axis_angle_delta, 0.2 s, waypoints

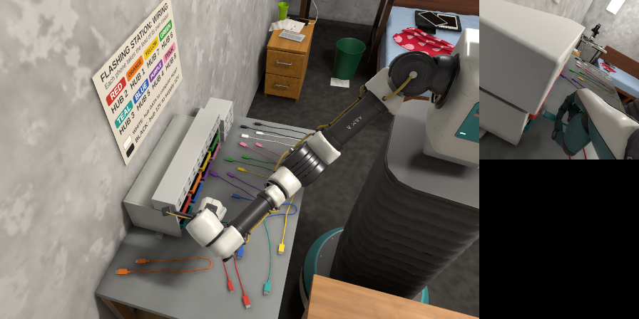R 335 -605 830, -1 -23 -97, -99 -13 5, 0, tips 18 37 107, 20 52 109, 7 45 62, -11 43 55, -22 42 50. Base. Camera 800 -282 1768, -60 -26 -76, -40 92 0

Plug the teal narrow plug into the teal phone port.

position: 0.1 -1.0 0.0; rotation: 0.52 0.65 0.55 0.3; gripper: 0.1; thumb: 0.1 1.0 -0.6; index: 0.1 -1.0 -0.7; middle: 0.0 0.0 0.0; ring: 0.0 0.0 0.0; little: 0.0 -0.1 0.1
base: 0.0 -0.1 0.0
